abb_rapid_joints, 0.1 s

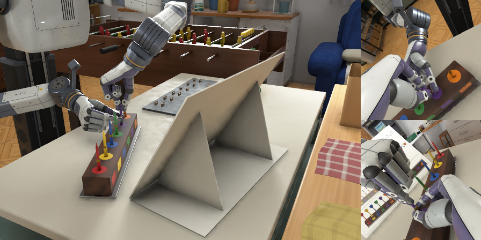R joints -13 17 -42 121 -60 -52 145, 453 -54 73, 77 58 -28, 60 -80 0, 0, tips 15 37 125, 16 56 126, 6 45 64, -10 41 58, -22 41 53. L joints 80 9 -92 74 119 -85 -94, 458 -51 109, 0 -1 -100, 90 43 0, 0, tips 16 -37 124, 17 -52 126, 6 -45 64, -10 -42 58, -22 -41 52. Torso joints 657. Base. Camera 1149 -628 448, -58 71 -40, 77 63 0
T_ROB_R: MoveAbsJ [-12.8,16.8,-41.9,121.4,-60.4,-51.5,145.3], vmax, fine, tool0;
T_ROB_R: g_MoveTo 0.0;
T_ROB_R: Set_thumb [15.3,36.9,124.7];
T_ROB_R: Set_index [16.1,55.5,125.7];
T_ROB_R: Set_middle [6.4,44.9,64.5];
T_ROB_R: Set_ring [-10.4,41.3,58.0];
T_ROB_R: Set_little [-21.6,40.7,52.6];
T_ROB_L: MoveAbsJ [80.4,9.4,-91.8,73.6,119.0,-84.6,-93.8], vmax, fine, tool0;
T_ROB_L: g_MoveTo 0.0;
T_ROB_L: Set_thumb [15.7,-36.6,124.5];
T_ROB_L: Set_index [16.8,-52.5,125.8];
T_ROB_L: Set_middle [6.1,-44.6,63.9];
T_ROB_L: Set_ring [-10.3,-42.2,57.6];
T_ROB_L: Set_little [-21.7,-41.5,52.3];
Set_torso [657.3];
Set_base [0.0,0.0,0.0];

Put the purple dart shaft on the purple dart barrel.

T_ROB_R: MoveAbsJ [-12.9,17.0,-41.9,121.7,-60.2,-51.5,145.2], vmax, fine, tool0;
T_ROB_R: Set_thumb [16.0,44.9,122.4];
T_ROB_R: Set_index [17.0,49.4,123.0];
T_ROB_R: Set_middle [6.3,44.9,64.3];
T_ROB_R: Set_ring [-10.5,41.5,57.8];
T_ROB_R: Set_little [-21.3,40.7,52.5];
T_ROB_L: MoveAbsJ [81.7,0.5,-94.1,64.5,116.8,-99.8,-116.6], vmax, fine, tool0;
T_ROB_L: Set_thumb [15.5,-44.5,122.3];
T_ROB_L: Set_index [16.6,-49.7,123.6];
T_ROB_L: Set_middle [6.2,-44.7,63.9];
T_ROB_L: Set_ring [-10.6,-41.7,57.4];
T_ROB_L: Set_little [-20.9,-41.4,52.2];
